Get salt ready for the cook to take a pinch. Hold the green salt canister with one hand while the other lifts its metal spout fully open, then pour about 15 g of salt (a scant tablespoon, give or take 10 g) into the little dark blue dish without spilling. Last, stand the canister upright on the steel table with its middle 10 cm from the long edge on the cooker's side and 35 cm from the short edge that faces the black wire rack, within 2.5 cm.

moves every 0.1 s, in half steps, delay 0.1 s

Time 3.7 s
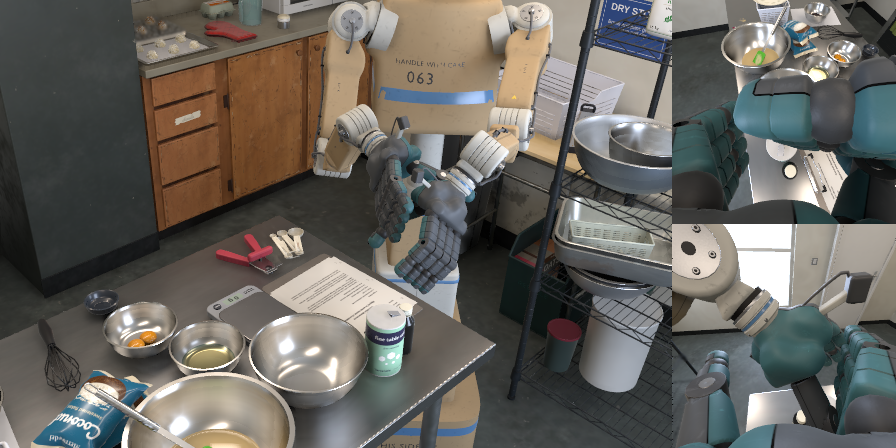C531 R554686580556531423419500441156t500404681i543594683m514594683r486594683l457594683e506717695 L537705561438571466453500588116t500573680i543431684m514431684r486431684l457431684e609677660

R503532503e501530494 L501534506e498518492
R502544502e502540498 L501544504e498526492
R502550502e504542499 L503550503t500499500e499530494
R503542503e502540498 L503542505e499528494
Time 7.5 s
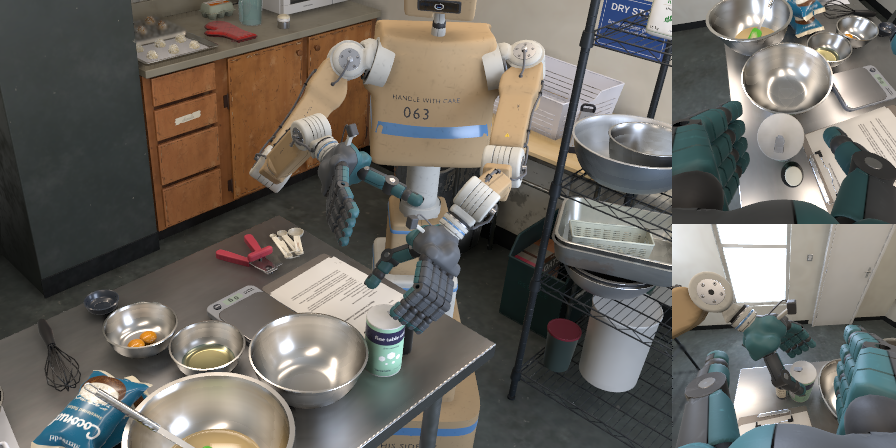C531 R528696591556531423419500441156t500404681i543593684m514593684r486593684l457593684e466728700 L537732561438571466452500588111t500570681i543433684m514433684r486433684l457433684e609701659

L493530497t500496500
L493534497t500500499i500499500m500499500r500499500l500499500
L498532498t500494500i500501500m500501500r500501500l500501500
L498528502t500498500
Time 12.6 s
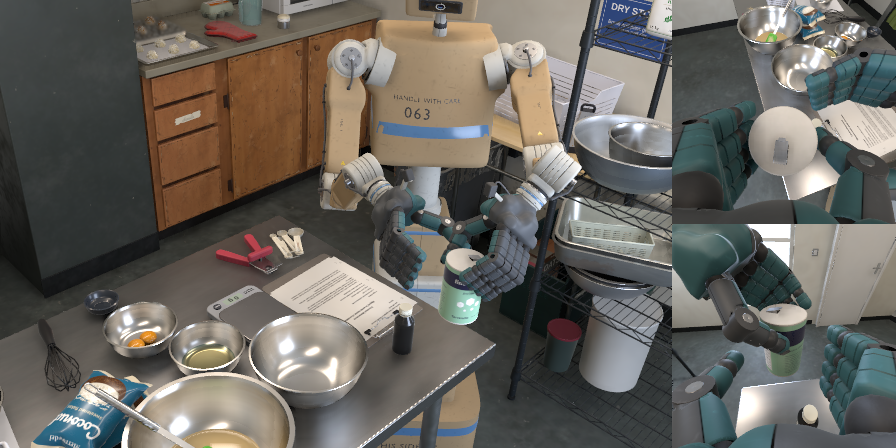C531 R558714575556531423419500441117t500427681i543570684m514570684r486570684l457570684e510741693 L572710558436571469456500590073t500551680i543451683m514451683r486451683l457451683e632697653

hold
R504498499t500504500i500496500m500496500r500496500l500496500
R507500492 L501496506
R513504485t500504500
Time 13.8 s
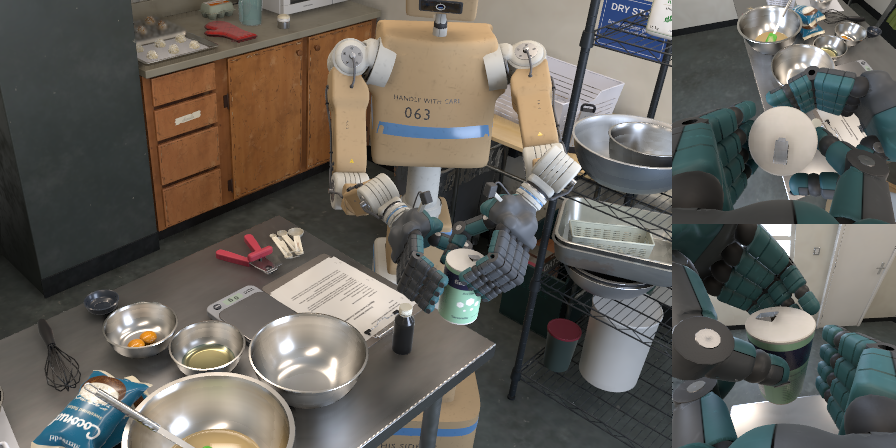C531 R567720560556531423419500441099t500436681i543562684m514562684r486562684l457562684e518735685 L572710558436571469456500590073t500551680i543451683m514451683r486451683l457451683e632697653

R512502489
R509500494
R503500497
hold
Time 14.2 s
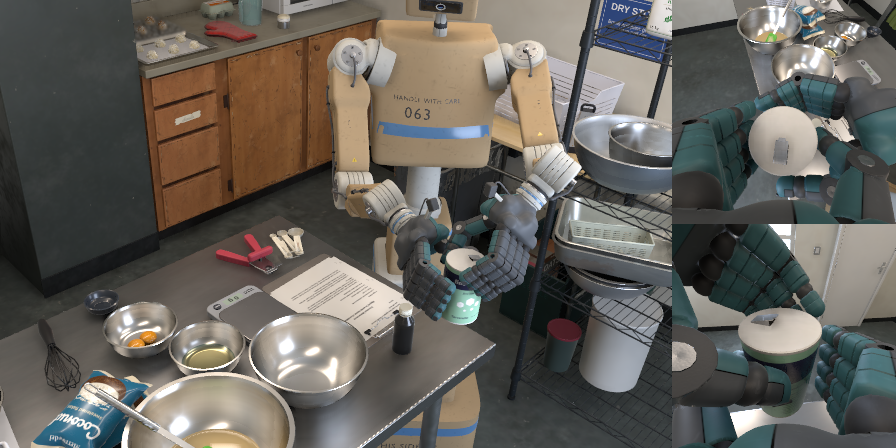C531 R570722557556531423419500441101t500435681i543562684m514562684r486562684l457562684e519734684 L572710558436571469456500590073t500551680i543451683m514451683r486451683l457451683e632697653

R500496502
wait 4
R499496504
R497496505
hold
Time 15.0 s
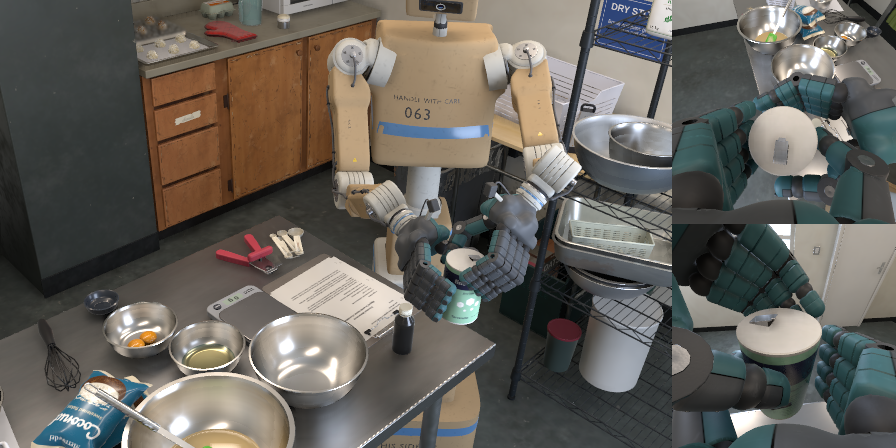C531 R569722557556531423419500441101t500435681i543562684m514562684r486562684l457562684e519734684 L572710558436571469456500590073t500551680i543451683m514451683r486451683l457451683e632697653

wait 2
Rt500505500i500495500m500495500r500495500l500495500
Rt500511500i500489500m500489500r500489500l500489500
Rt500511500i500488500m500488500r500488500l500488500
Rt500511500i500488500m500488500r500488500l500488500
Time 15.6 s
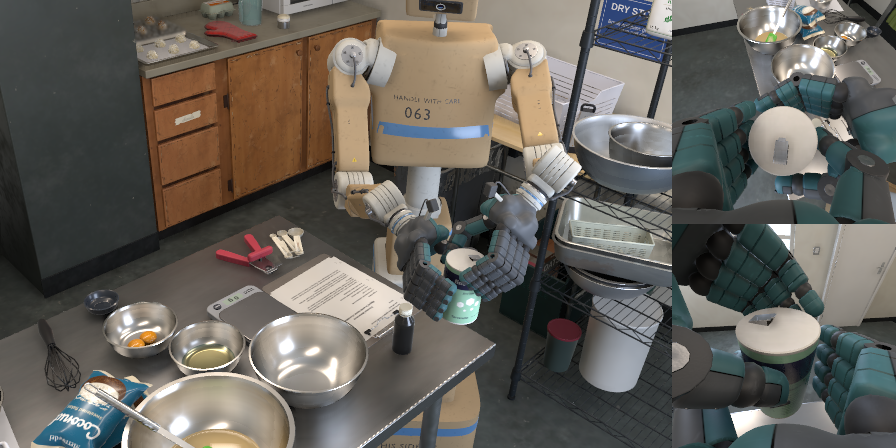C531 R569722557556531423419500441087t500441681i543554684m514554684r486554684l457554684e519734684 L572710558436571469456500590073t500551680i543451683m514451683r486451683l457451683e632697653

Rt500499500i500488500m500488500r500488500l500488500
Rt500502500i500501500m500501500r500501500l500501500
Rt500509500i500501500m500501500r500501500l500501500
Rt500519498i500499499m500499499r500499499l500500499
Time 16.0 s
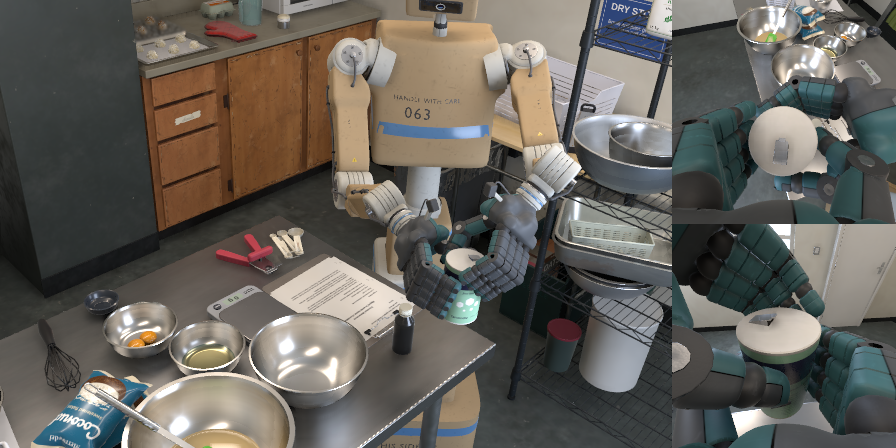C531 R569722557556531423419500441079t500444681i543549684m514549684r486549684l457549684e519734684 L571710558436570469456500590073t500551680i543451683m514451683r486451683l457451683e632697653

Rt500523497i500494499m500494499r500494499l500494499
Rt500520497
Rt500523496i500490499m500490499r500489499l500489499
hold
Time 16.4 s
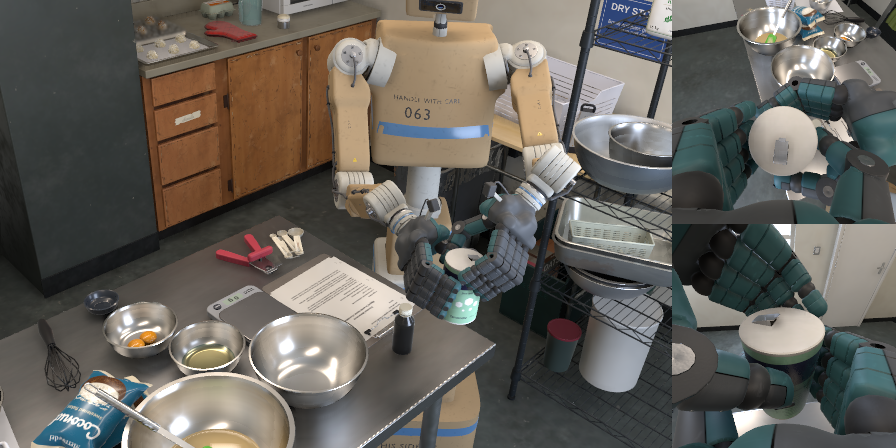C531 R570722557556531423419500441074t500447680i543548683m514548683r486548683l457548683e519734684 L571709558436570469456500590073t500551680i543451683m514451683r486451683l457451683e631697653

Ri500490499m500490499l500489499
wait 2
Lt500489499i500505500m500506499r500506500l500505500
Lt500501500i500500501m500500501r500500501l500500501
Li500499500m500499500r500499500l500499500
Lt500501500i500498500m500499500r500498500l500499500
Lt500501500m500498500l500498500
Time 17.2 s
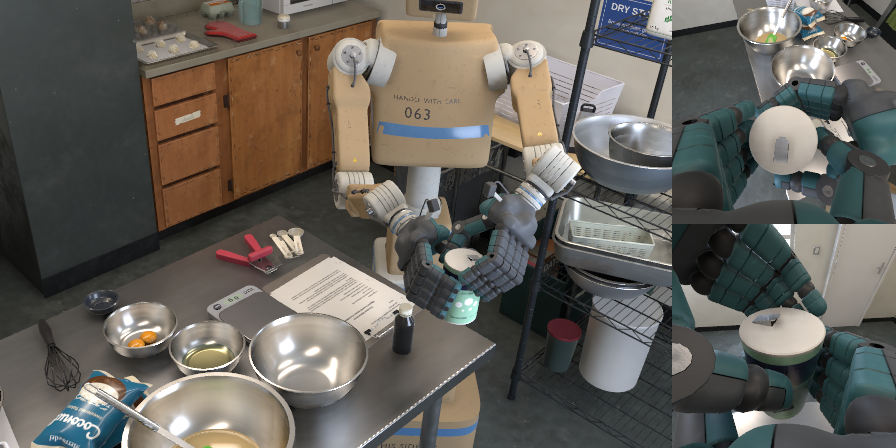C531 R569722557555531423419499442073t500447680i543547683m514547683r486547683l457547683e519734684 L571709558436570469456500590077t500553680i543450684m514450684r486450684l457450684e632697653

Lt500502500i500497500m500497500r500497500l500497500
Lt500509500i500492500m500492500r500491500l500492500
Lt500517500i500487500m500487500r500486500l500487500
Lt500522500i500483500m500483500r500483500l500483500
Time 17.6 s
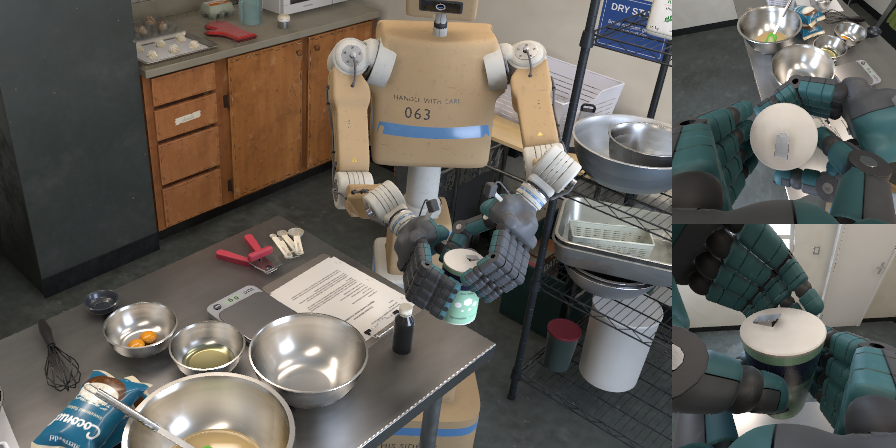C531 R569722557556531423419500442073t500448680i543547683m514547683r486547683l457547683e519734684 L572710558436571469456500590090t500559680i543443684m514443684r486443684l457443684e632697653

Lt500520500i500482500m500482500r500482500l500482500
L499496504t500518500i500484500m500484500r500481500l500484500
Lt500517500i500483500m500483500l500483500
Lt500520500i500481500m500481500r500483500l500481500
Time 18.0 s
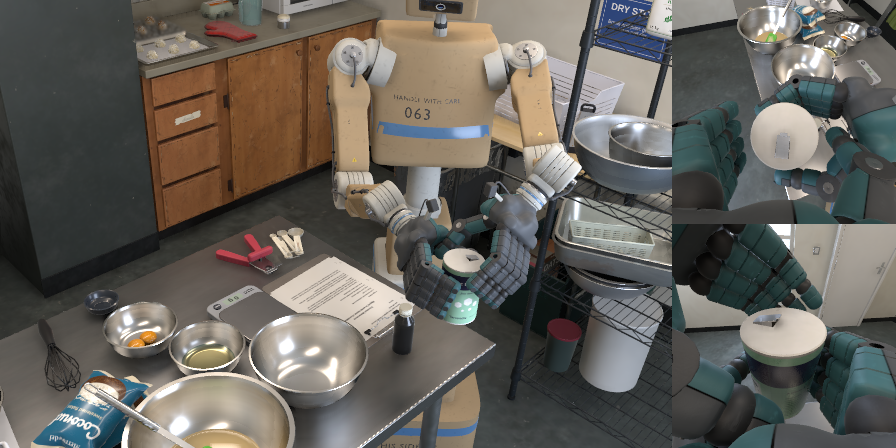C531 R569722557556531423419500441073t500448680i543547683m514547683r486547683l457547683e519734684 L572710558436571469456500590131t500579681i543422684m514422684r486422684l457422684e632697653

Lt500516500i500489500m500489500r500489500l500489500
hold
Lt500510498i500495499m500495499r500495499l500495499
Lt500512495
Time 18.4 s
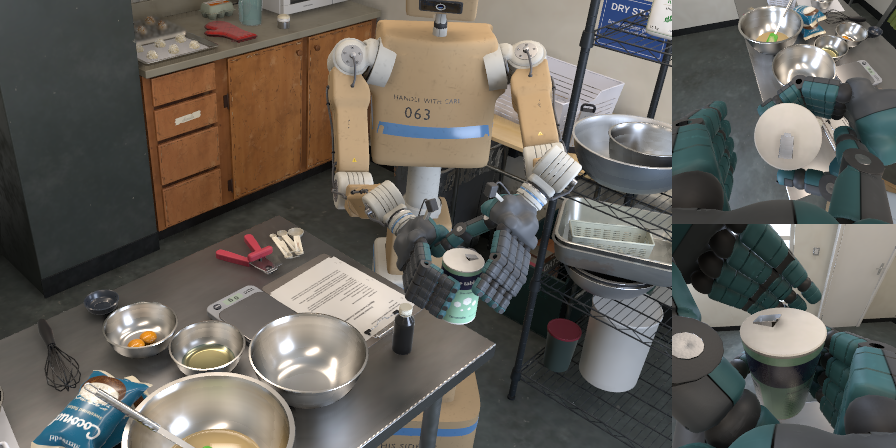C531 R569722558556530422419499442073t500448680i543547683m514547683r486547683l457547683e519735685 L572709557437571469456500590153t500589683i543410684m514410684r486410684l457410684e632696653

Lt500512495
Lt500512494i500499500m500499500r500499500l500499500
Lt500512494
L496496511t500512493
L498492511t500513493
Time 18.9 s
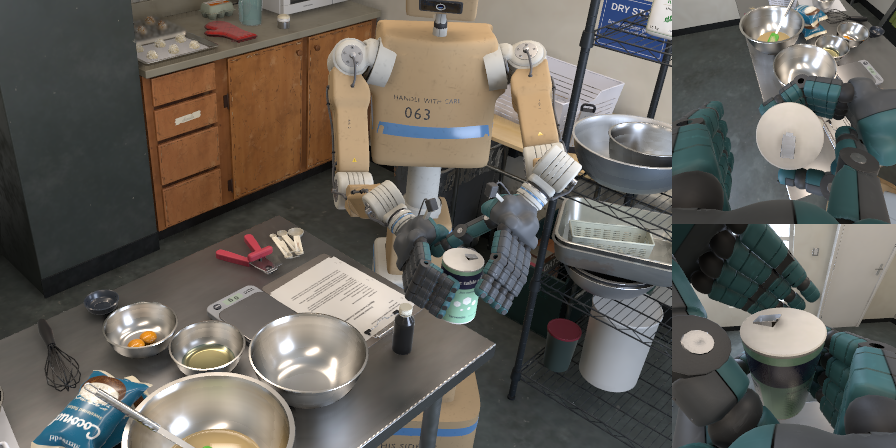C531 R569722558555530422419499442073t500448680i543547683m514547683r486547683l457547683e519735685 L572709557437571468455500589156t500591683i543407683m514407683r486407683l457407683e632697653

L502484510
L508474509t500513494
L512464510
L516454509t500511495
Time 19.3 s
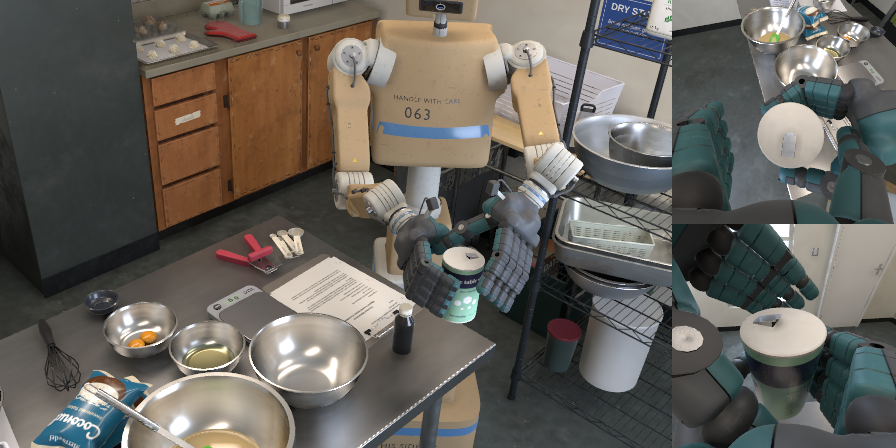C531 R569721558555531422418499442073t500448680i543547683m514547683r486547683l457547683e519735684 L574707557437571467455501589156t500593681i543407683m514407683r486407683l457407683e633695652

L518450508500504502500t500508496
L518448508
L516450509500508498500t500507497
L510454508495514495500
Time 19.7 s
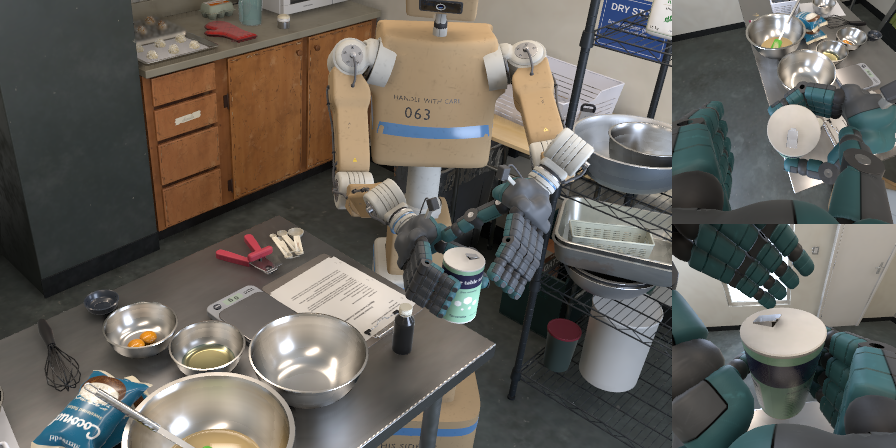C531 R569721558555531423419500442073t500448680i543547683m514547683r486547683l457547683e519734684 L578698557437570467456502590156t500597680i543407683m514407683r486407683l457407683e636690651

L499458506488518490500t500501500
L491464506481522486500t500496502
L485464507476526483500
L481466508475530479500
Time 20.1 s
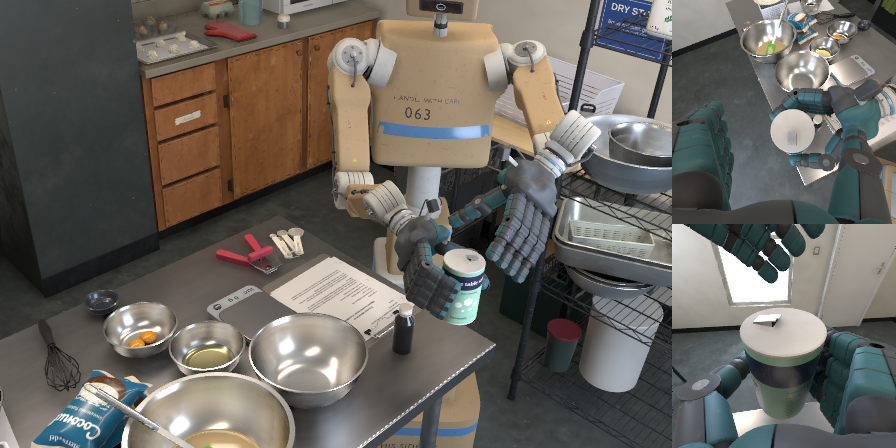C531 R569722557556531423419500442073t500448680i543547683m514547683r486547683l457547683e519734684 L577690558438572468470516594156t500599679i543407683m514407683r486407683l457407683e634684649

L479466509473530479500
L481466508473530479500
L484468510475530479500
L483466508475530479500
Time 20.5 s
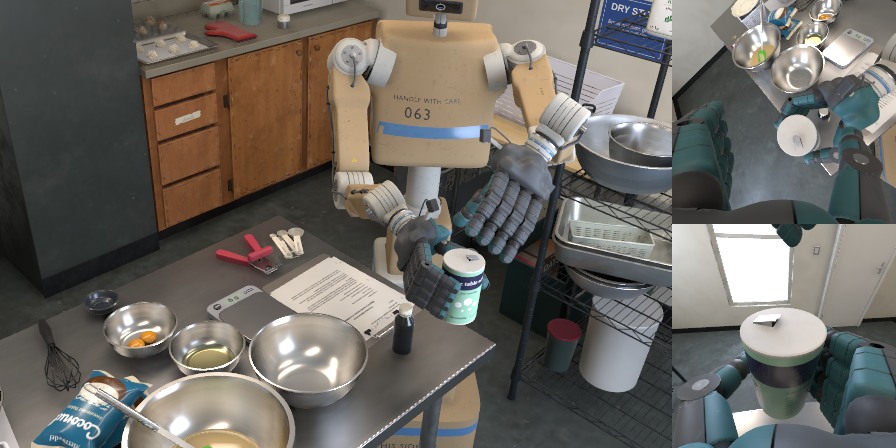C531 R569722557556531423419500441073t500448680i543547683m514547683r486547683l457547683e519734684 L573683558443575467497538593156t500597680i543407683m514407683r486407683l457407683e630678648

L481472508475530481500
L477476507473530481500
L474486503473528481500
L469492498473528481500
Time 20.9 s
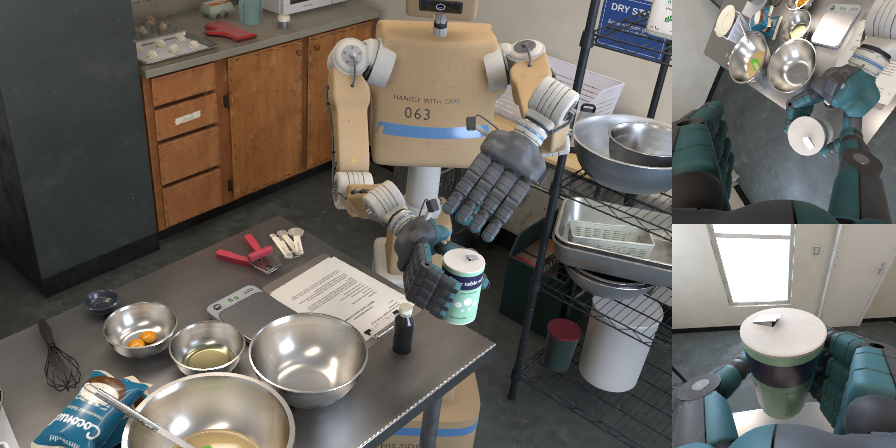C531 R569722557556531423419500441073t500448680i543547683m514547683r486547683l457547683e519734684 L569678559446577465524553581156t500597680i543407683m514407683r486407683l457407683e625674648

L467498499473528481500
L467500499473530481500
L467498499473530479500
L467498501473528479500
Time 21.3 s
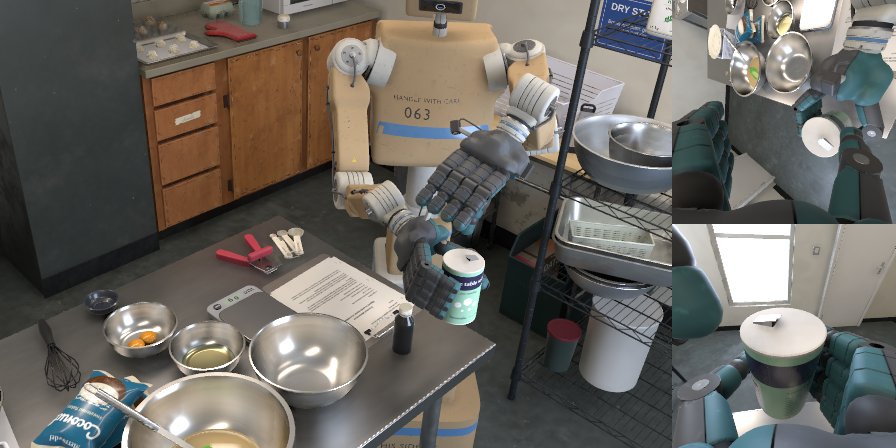C531 R569722557556531423419500442073t500448680i543547683m514547683r486547683l457547683e519734684 L562678557449577462549562561156t500597680i543407683m514407683r486407683l457407683e619673648

L465500501473530479500
L467500501475530479500
L468498503475530477500
L468498503473530477500
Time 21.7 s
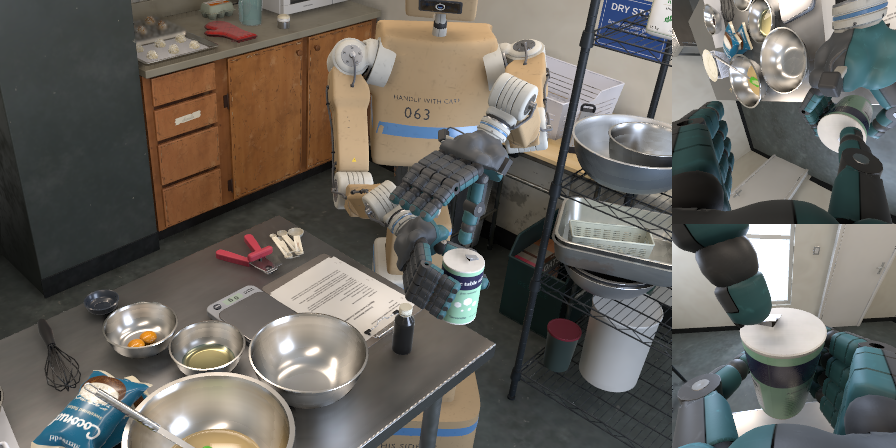C531 R569722557556531423419500441073t500448680i543547683m514547683r486547683l457547683e519734684 L554679556453578458571561535156t500597680i543407683m514407683r486407683l457407683e613672649

L468500505475528479500
L472498504478524482500
L480496504483520485500
L489498506490512490500
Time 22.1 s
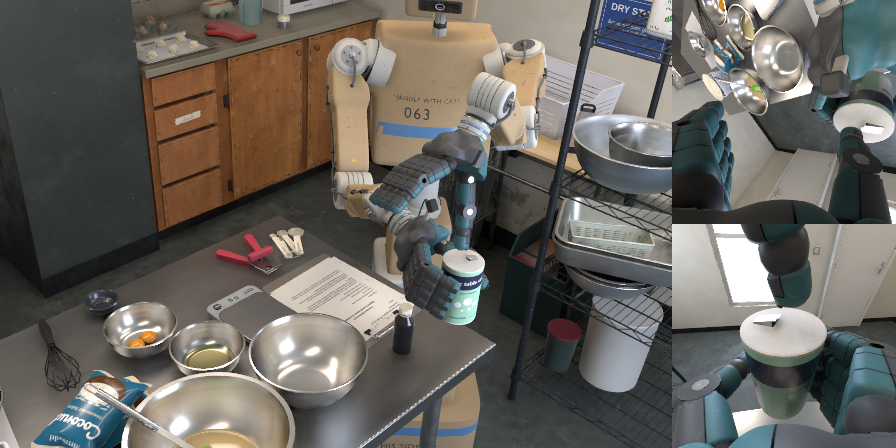C531 R569722557556531423419500441073t500448680i543547683m514547683r486547683l457547683e519734684 L547679556456577454584553508156t500597680i543407683m514407683r486407683l457407683e608672651

L495496505495506495500
hold
L503496505
hold
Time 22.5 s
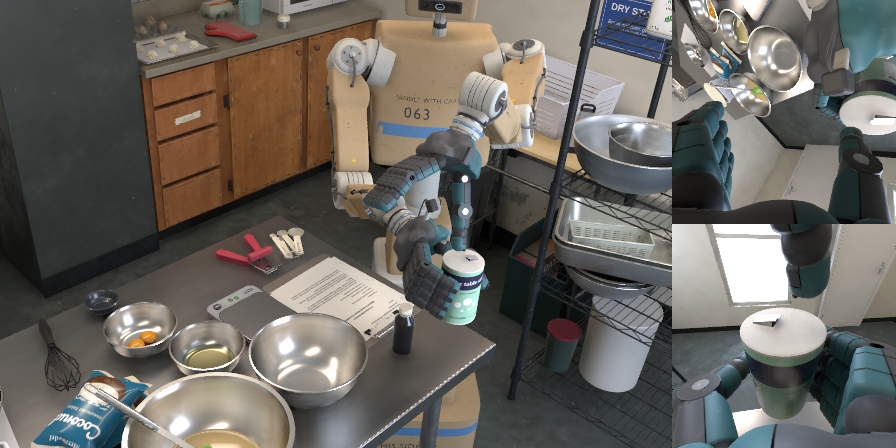C531 R569722557556531423419500441073t500448680i543547683m514547683r486547683l457547683e519734684 L546679556457577453587550503156t500597680i543407683m514407683r486407683l457407683e607671651

hold
hold
hold
L504494509
hold
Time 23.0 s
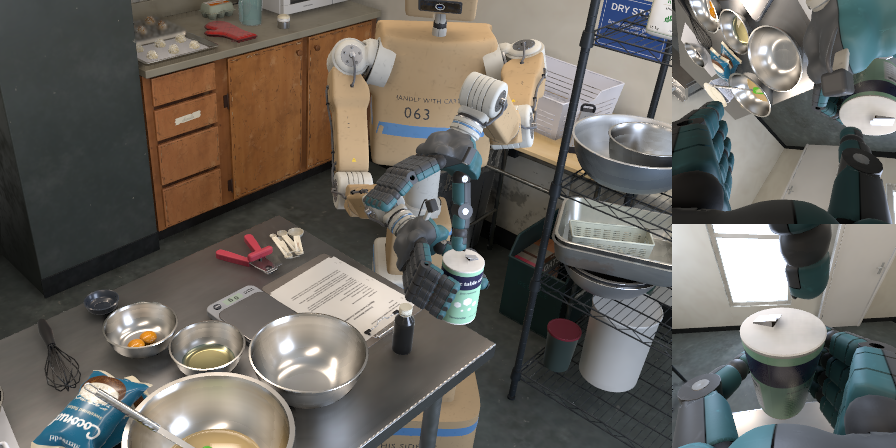C531 R569722557556531423419500441073t500448680i543547683m514547683r486547683l457547683e519734684 L546679556457577453586550503156t500597680i543407683m514407683r486407683l457407683e607672651

hold
L504496507
hold
hold
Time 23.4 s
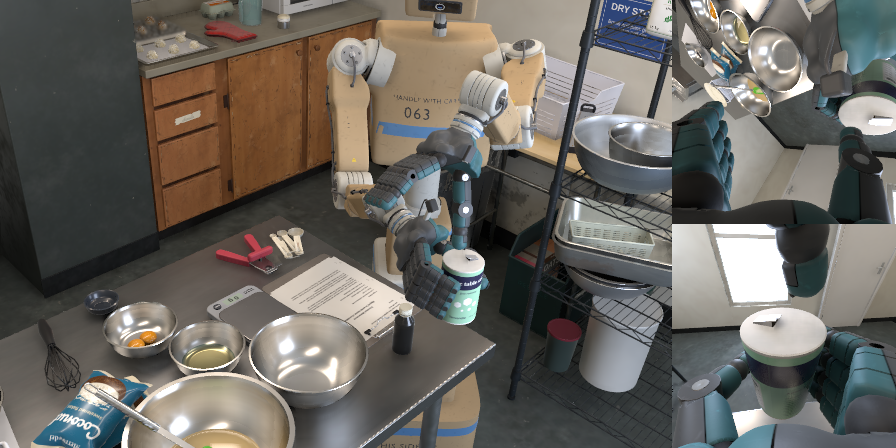C531 R569722557556531423419500441073t500448680i543547683m514547683r486547683l457547683e519734684 L546679557457577453586550503156t500597680i543407683m514407683r486407683l457407683e607672651

L501506506
L498514509
L496524511
L494528511
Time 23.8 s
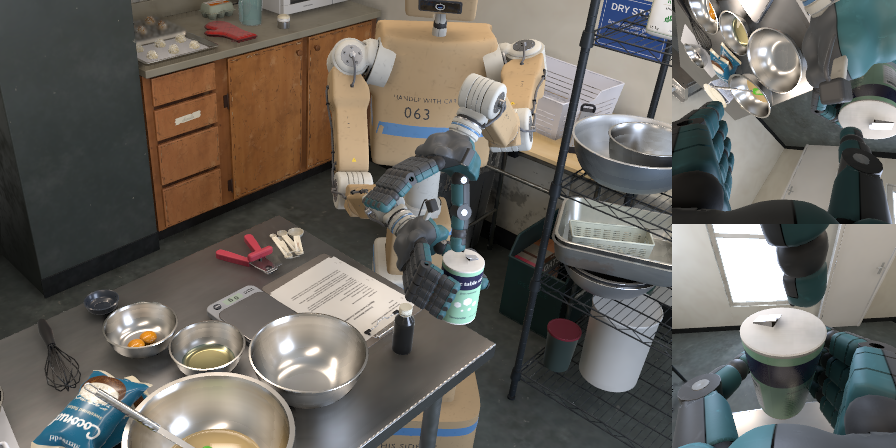C531 R569722557556531423419500441073t500448680i543547683m514547683r486547683l457547683e519734684 L545682557457577453586550503156t500597680i543407683m514407683r486407683l457407683e607675651

L498524509
L502518508
L503512505
L503510505
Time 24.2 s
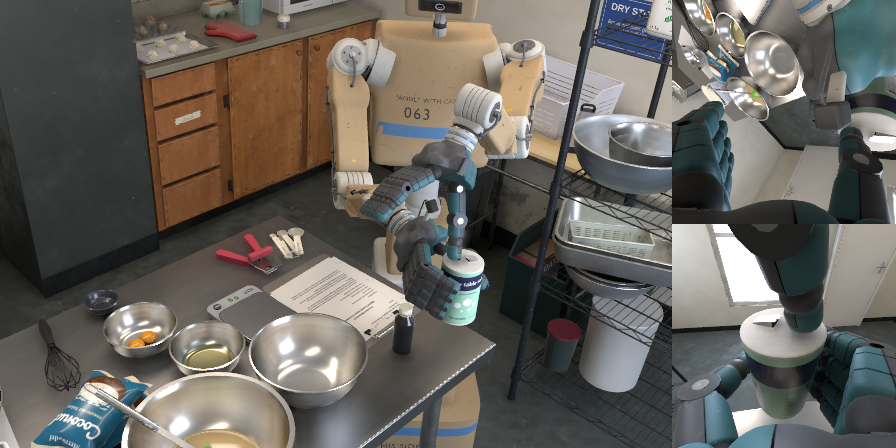C531 R569722557556531423419500441073t500448680i543547683m514547683r486547683l457547683e519734684 L545686558457577453587550503156t500596680i543407683m514407683r486407683l457407683e606679652

L503508505
R503492503
hold
hold
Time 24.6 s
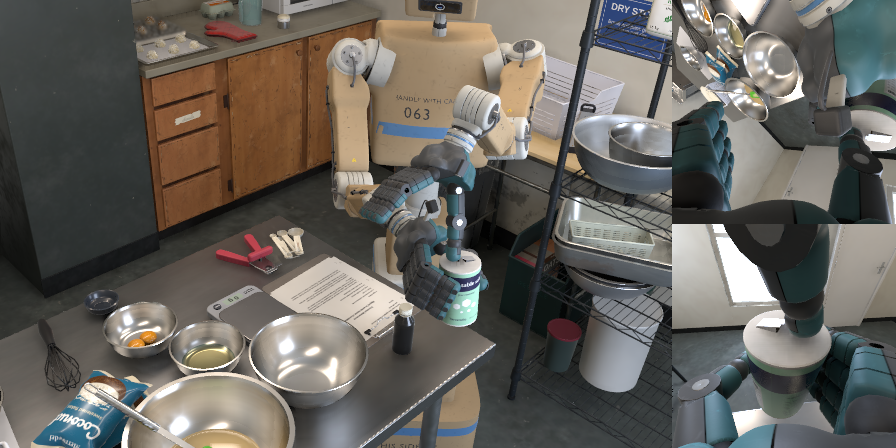C531 R569722557556531423419500441072t500449680i543546683m514546683r486546683l457546683e519734684 L544687558458577453587549503156t500596681i543407683m514407683r486407683l457407683e606679653

hold
hold
L507500505
L509498504
L515498505
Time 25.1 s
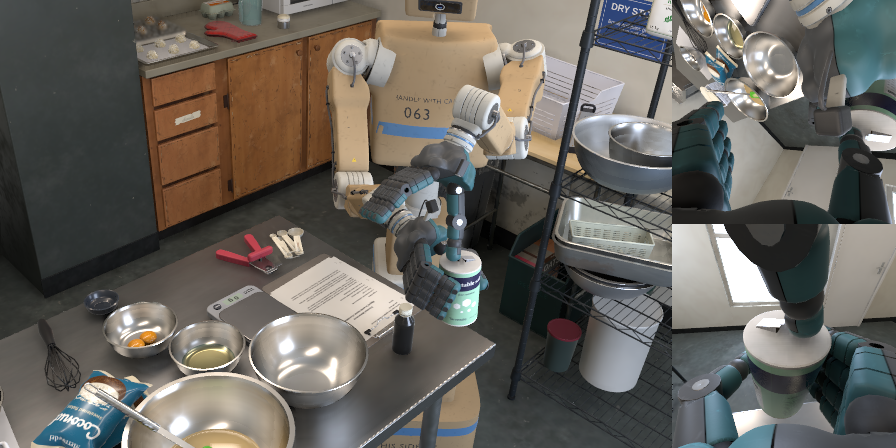C531 R569722557556530423419500441072t500449680i543546683m514546683r486546683l457546683e519734684 L545687558458577453587549503156t500596681i543407683m514407683r486407683l457407683e606679652

L518498506
L518498508t500502499
L514496507
L511494506
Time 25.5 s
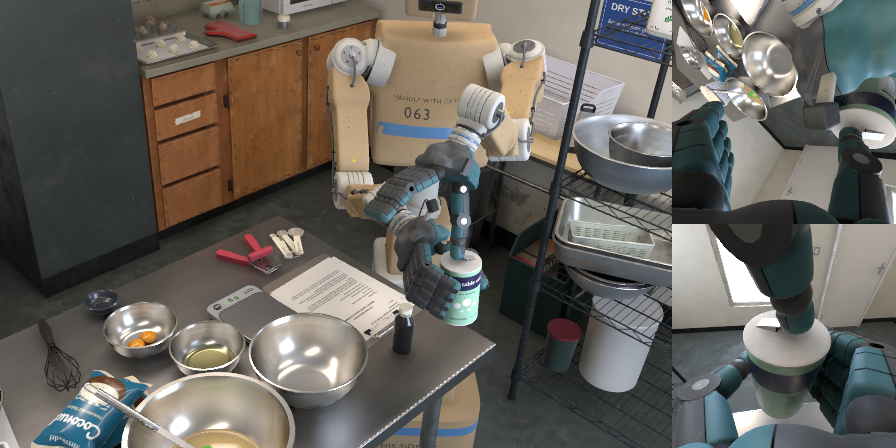C531 R569722557556531423419500441072t500449680i543546683m514546683r486546683l457546683e519734684 L547686559457577453587550502156t500595681i543407683m514407683r486407683l457407683e608681652

L509490506
L509488506500500500500t500504498
L511488506
L513488505t500505498
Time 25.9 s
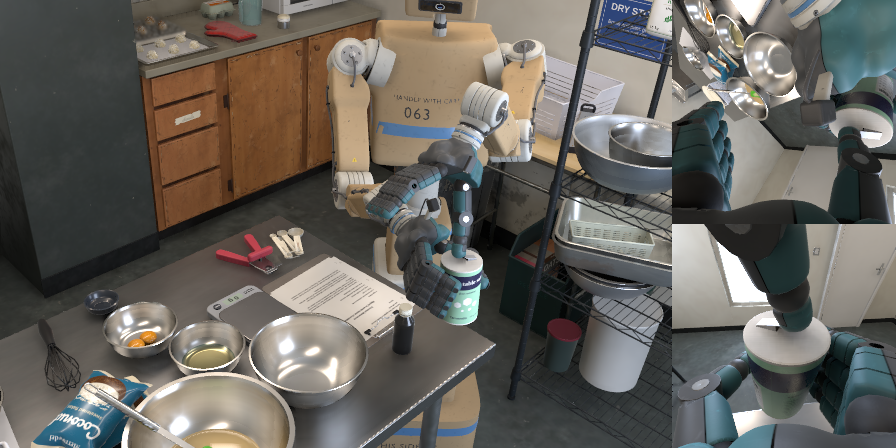C531 R569721557556530423419499441072t500449680i543546683m514546683r486546683l457546683e519734684 L548685559456577453586550502156t500594681i543407683m514407683r486407683l457407683e609681652

L516490507
L518490506t500506497
L520494506
L518496506t500507496
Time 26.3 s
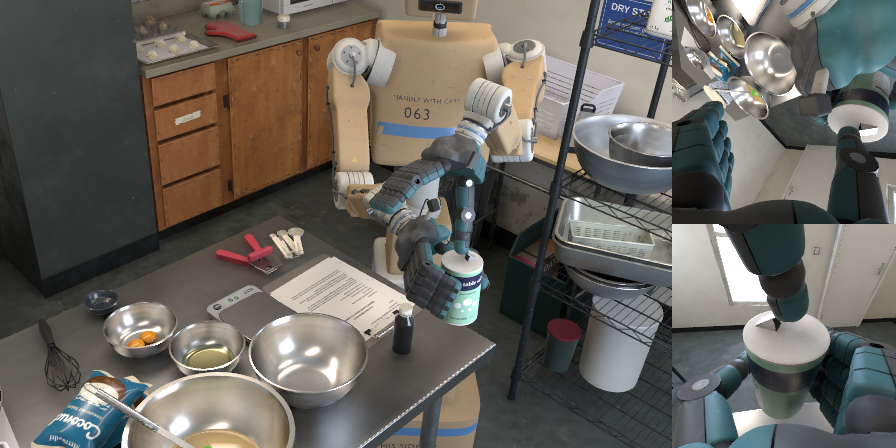C531 R569722557555531423419499441072t500449680i543546683m514546683r486546683l457546683e520734684 L550683560456576453586550502156t500594682i543407683m514407683r486407683l457407683e610680652

L515498505
L511500504t500507496
L505500505
L501496504
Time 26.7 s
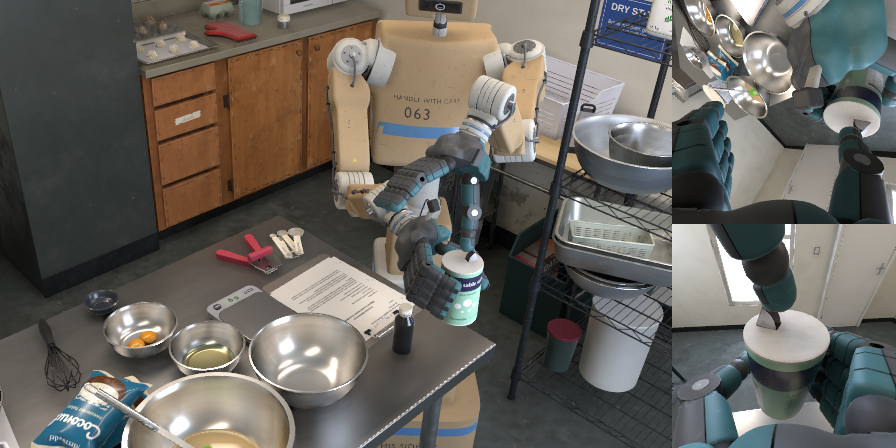C531 R569722557555531423419499441072t500449680i543546683m514546683r486546683l457546683e520734684 L551682560457577453587550502156t500595681i543407683m514407683r486407683l457407683e610680651

L498490502t500507497
L496480501
L496470501
L499470504
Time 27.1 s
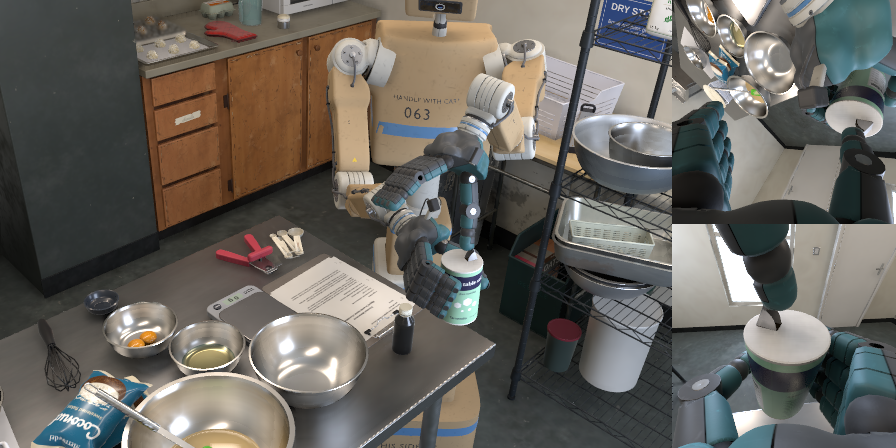C531 R569721557555531423419499442072t500449680i543546683m514546683r486546683l457546683e519734684 L550680559457577453586550502156t500600678i543407683m514407683r486407683l457407683e610676651

L501474504t500499500
Lt500495502
hold
L503496505t500496502
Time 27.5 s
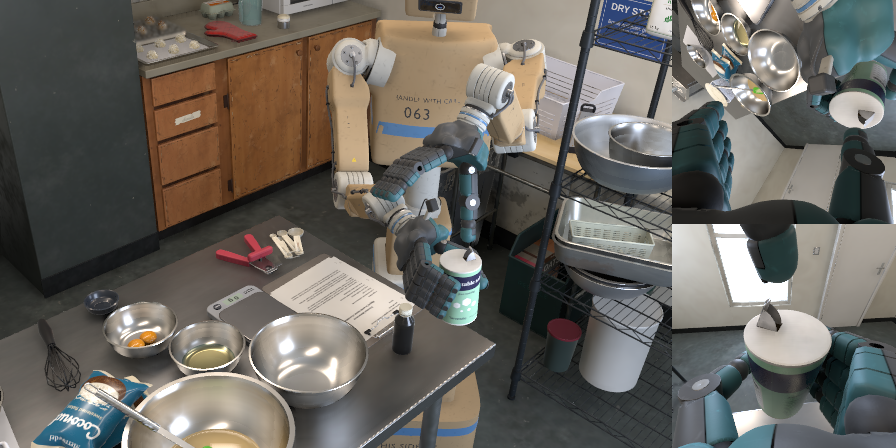C531 R569721557556531423419500441072t500449679i543546683m514546683r486546683l457547683e519734684 L549676559457577453587550503156t500599679i543407683m514407683r486407683l457407683e609674651

hold
hold
R498494502t500520498m500490499r500489498l500489499 L506492507
R488494501502502500500 L512486510
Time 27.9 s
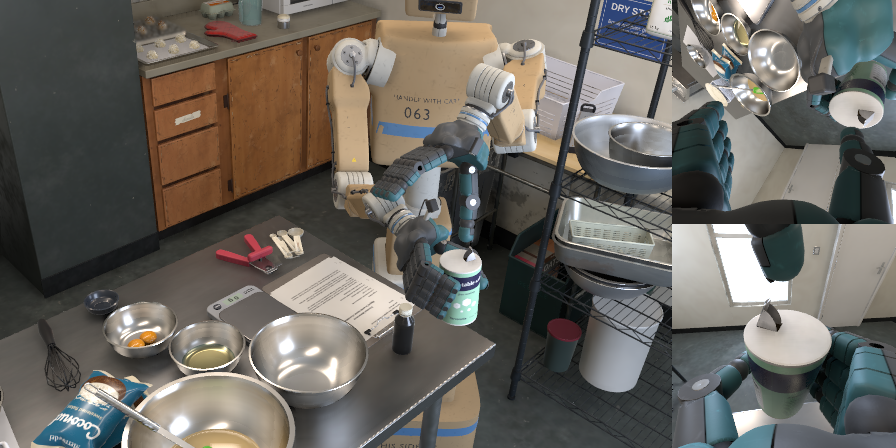C531 R569722557556531423419500441072t500449680i543546683m514546683r486546683l457546683e519734684 L550676559457577453587550502156t500597680i543407683m514407683r486407683l457407683e610674650

R464490493 L526480517
R438484487504504499500 L542476524
R408474479506506499500 L558480533
R387466477507508496500 L570486540
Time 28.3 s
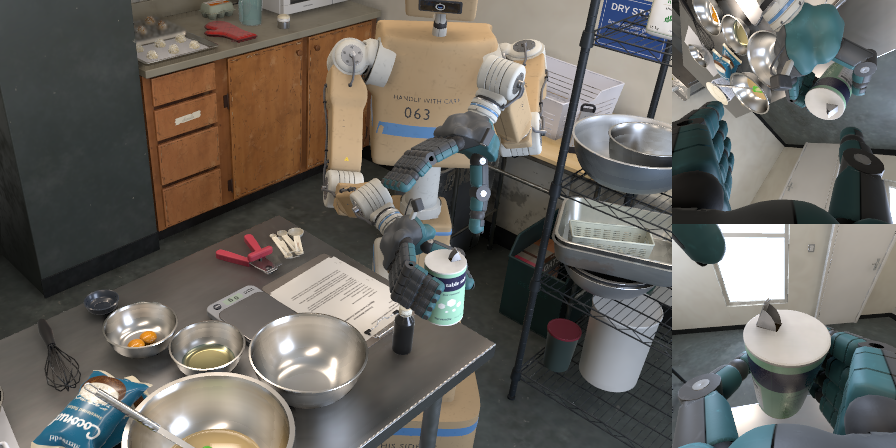C531 R556719554554533422417503444072t500449680i543546683m514546683r486546683l457546683e508731681 L558672564457577452586550502156t500597680i543407683m514407683r486407683l457407683e615677650

R375460478507508496500 L572492542
R375452482505508497500 L565496535
R379444487505510497500 L546498525
R380438493505512495500 L528496517
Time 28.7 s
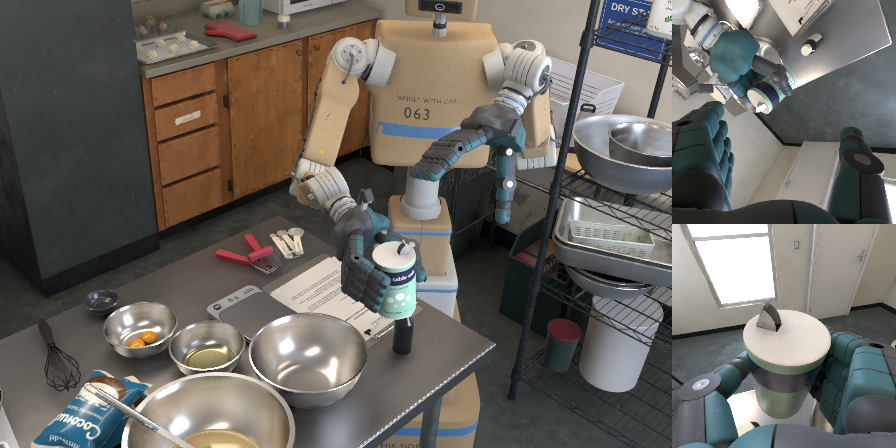C531 R528710549550535421414509450072t500449680i543546683m514546683r486546683l457546683e487722677 L571671570457576452586550502156t500597680i543407683m514407683r486407683l457407683e624684649

R381430497505512495500 L512496510
R382428501505512495500
R387420506503512493500
R392418513501512494500
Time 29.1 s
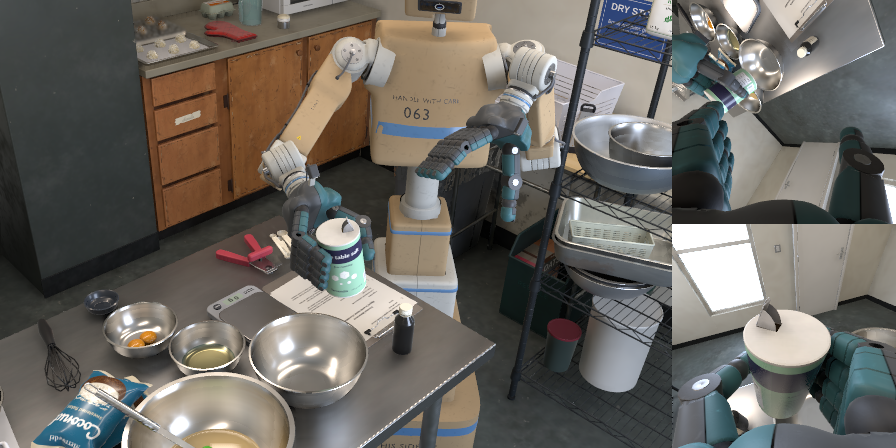C531 R501695549545536418411515457072t500449680i543546683m514546683r486546683l457546683e469709678 L572671571457577453587550502156t500597680i543407683m514407683r486407683l457407683e625684649

R397412518501512494500
R400410521500512492500 L505496505
R403422525501512494500
R401440523501514496500
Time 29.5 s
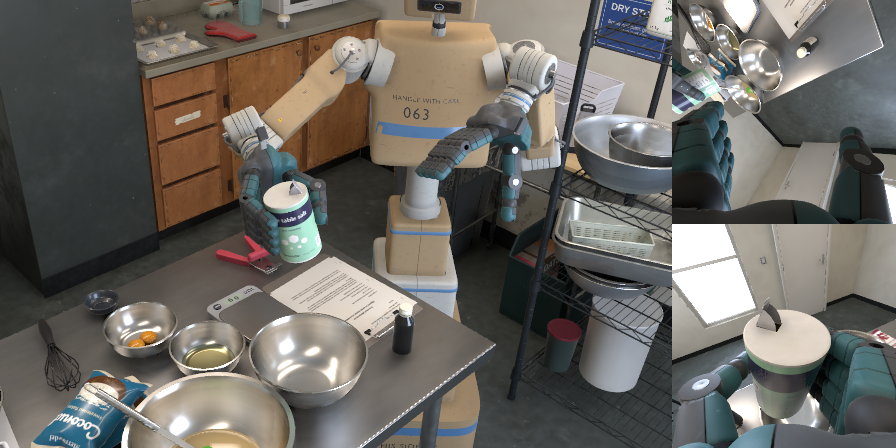C531 R479678553540534415408521465072t500449680i543546683m514546683r486546683l457546683e455696682 L572671571457577453587550502156t500597680i543407683m514407683r486407683l457407683e626684649

R399476517502518498500 L503498503
R400516511502522500500
R399552507503526503500
R398572510502528508500
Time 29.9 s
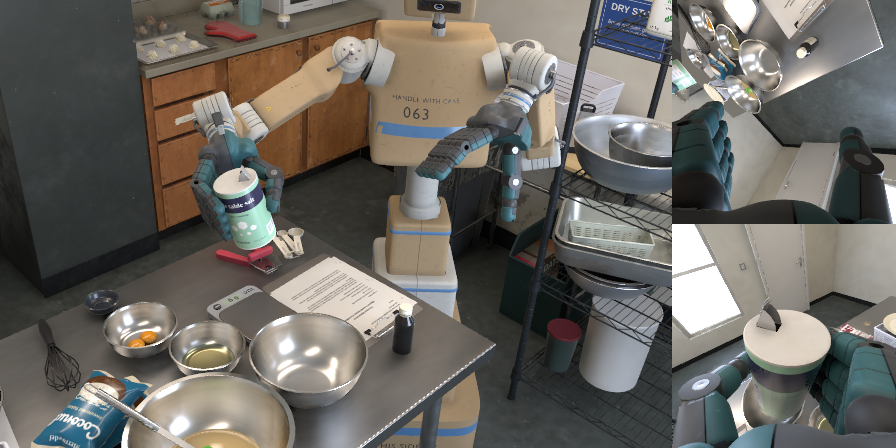C531 R456680555526536411404521480072t500449680i543546683m514546683r486546683l457546683e448693689 L572671571457577453587550502156t500597680i543407683m514407683r486407683l457407683e626684649

R395580514502526510500
R394578521504526509500
R396572528504526509500
R395574535504526511500
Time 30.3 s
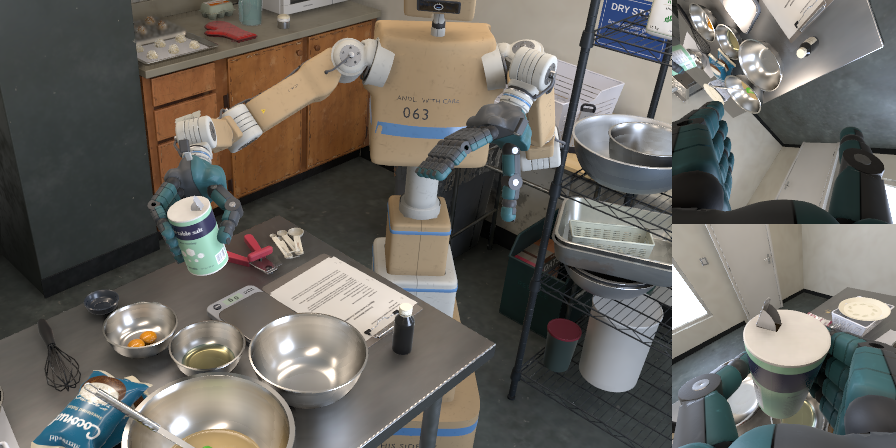C531 R432698559507540408401515499072t500449680i543546683m514546683r486546683l457546683e443697698 L572671571457577453587550502156t500597680i543407683m514407683r486407683l457407683e626684649

R396572541505524513500
R397568544503522516500
R396564551504522518500
R400562556506522517500
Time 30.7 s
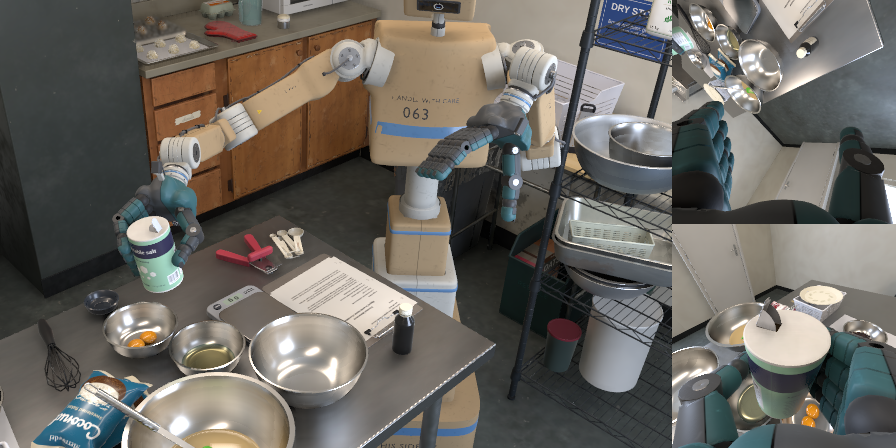C531 R408715568487542410401504516072t500449680i543546683m514546683r486546683l457546683e440700707 L572671571457577453587550502156t500597680i543407683m514407683r486407683l457407683e626684649

R401558562506520517500
R404554568504518520500
R405552573505518522500
R405550580507518521500
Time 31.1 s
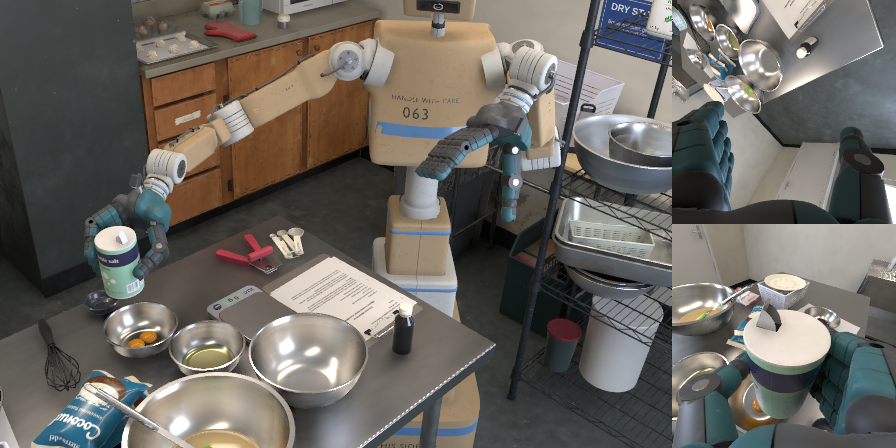C531 R385728582469542415405489529072t500449680i543546683m514546683r486546683l457546683e437702717 L572671571457577453587550502156t500597680i543407683m514407683r486407683l457407683e626684649

R408544585507516521500
R411540589507514523500
R417536589510510527500
R424534586512508528500
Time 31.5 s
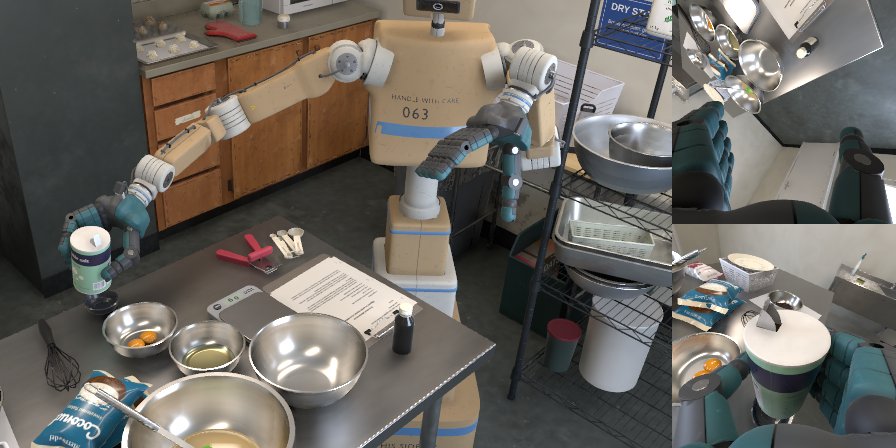C531 R365738601454541421411471536072t500449680i543546683m514546683r486546683l457546683e434702727 L572671572457577453587550502156t500597680i543407683m514407683r486407683l457407683e626684649

R438532575516508529500
R453528559521506532500
R471520539526504533500
R481514525530502535500
